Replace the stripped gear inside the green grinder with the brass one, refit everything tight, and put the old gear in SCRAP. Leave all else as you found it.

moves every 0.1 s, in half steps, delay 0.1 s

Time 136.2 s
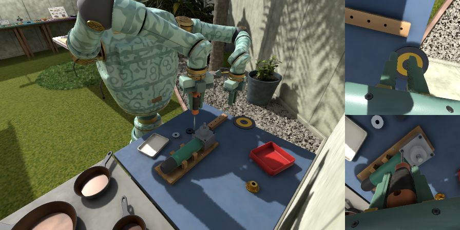C536 R518595397500600499595500531030e456509377 L568621441500600500573500568016e587558511

R501512502500472500500
R501508502500444500500
R500508500502416499500
R500508500502394499500
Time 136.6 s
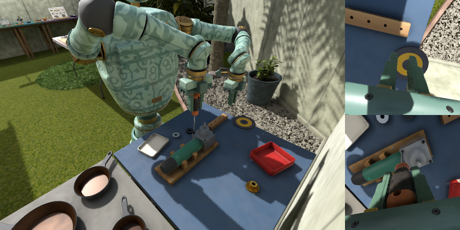C536 R518596397500600498582501557030e457512375 L567621442500600500573500568016e587558511

R498508501502386499500
R498506501504382499500
R500506500504382499500
R501506502502382499500
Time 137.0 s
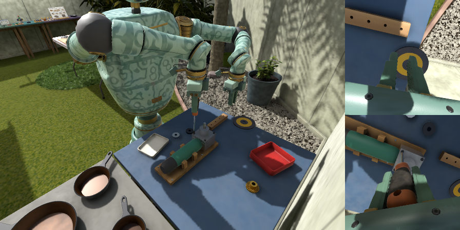C536 R518596397501600500510500600030e454521369 L567621442500600500573500568016e587558511

R501506502502382499500
R499506503502384499500
R498506501504384499500
R498506501504382499500
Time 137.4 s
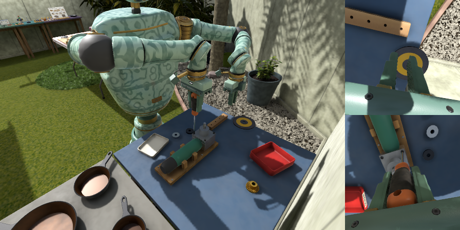C536 R518596397500600500429500570030e454531365 L567621442500600500573500568016e587558511

R499506503502382499500
R499506503502382499500
R499506503502382499500
R498506501502384499500
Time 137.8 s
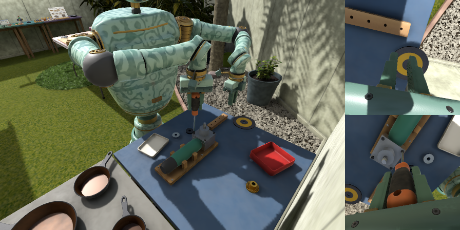C536 R518596397499600500401499489030e453541364 L568621442500600500573500568016e587558511

R498506501503384501500
R500506500503384501500
R498506501503384501500e502554506
R498506501502382499500
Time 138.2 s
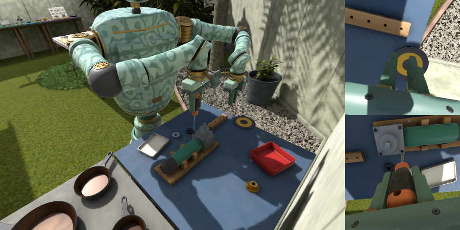C536 R518597397498600500445499417030e454549364 L568621442500600500573500568016e587558511

R498504501502382499500
R498504501502388499500
R498504501502404499500
R498504501502428499500e503536509
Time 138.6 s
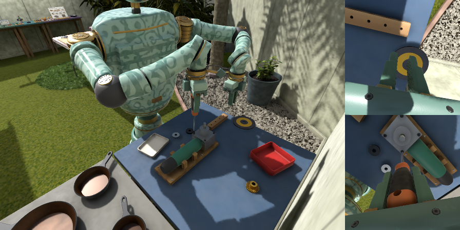C536 R517597397499600499527499404030e455558366 L568621442500600500573500568016e587558511

R498496501500460500500
R500488500500490500500
R500488500502524499500
R499494503502554499500
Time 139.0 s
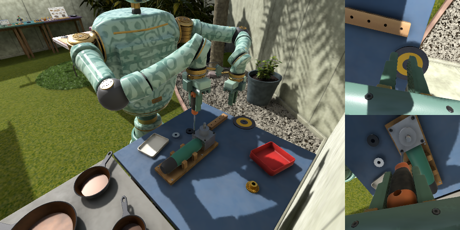C536 R517595397499600500542500409030e455560367 L567621441500600500573500568016e587558511

R498498501500584500500
R500498500500604500500e497462492
R500498500500612500500
R499500503500614500500
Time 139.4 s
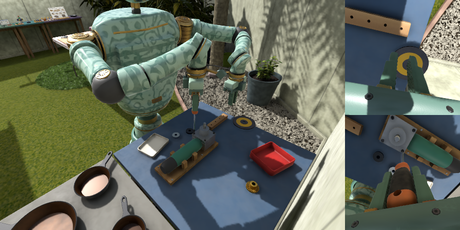C536 R518595397499600500480500402030e454554365 L568621441500600500573500568016e587558511

R498500501500614500500
R500498500500614500500
R500498500500616500500e497462499
R500498500500616500500
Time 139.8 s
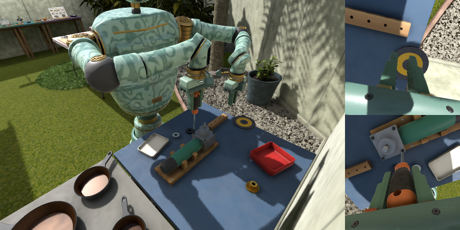C536 R518595397499600501412500453030e454544364 L568621441500600500573500568016e587558511

R500498500500616500500
R500498500500616500500
R499500503500614500500
R499500503500614500500
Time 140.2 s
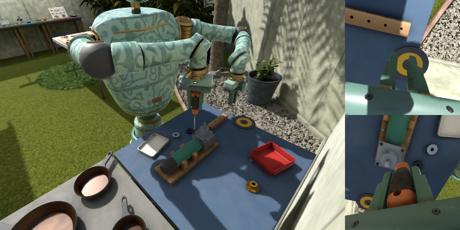C536 R518595397501600501408500539030e453535364 L568621441500600500573500568016e587558511

R500498500500616500500
R500498500500614500500
R500498500500614500500
R498498501500616500500
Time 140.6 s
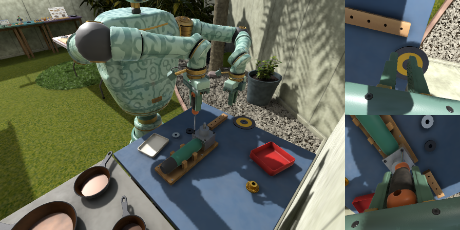C536 R518595397501600500472500596030e453525367 L568621441500600500573500568016e587558511

R498498501500616500500
R500498500500616500500
R500498500500616500500
R497500499500610500500
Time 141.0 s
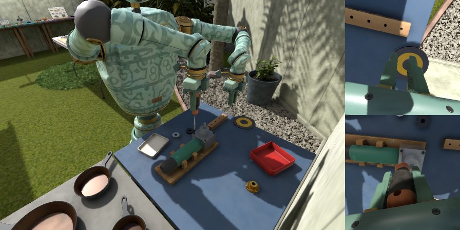C536 R518595397501600500557500582030e454515372 L567621441500600500573500568016e587558511

R498500501498592501500
R500498500498570501500
R500498500500538500500
hold
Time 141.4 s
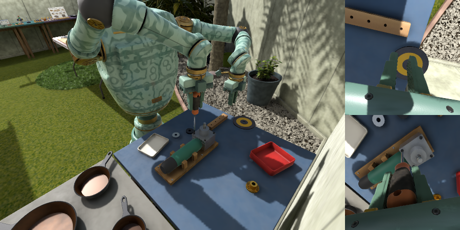C536 R518595397501600498594500533030e456508378 L568621442500600500573500568016e587558511

hold
R498500501500500500500
R498502501
R498510501
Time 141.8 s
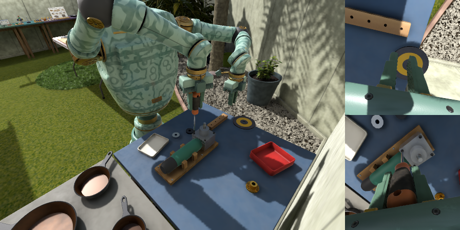C536 R518595397501600499595500531030e456508378 L568621442500600500573500568016e587558511

R498514501500496500500
R499510503500474500500
R499508503500448500500
R500508500502422499500
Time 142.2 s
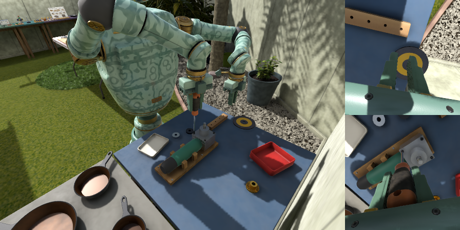C536 R518596397501600498590500544030e457509377 L567621442500600500573500568016e587558511

R500508500503402501500
R500508500502392499500
R498508501502390499500
R498508501502390499500
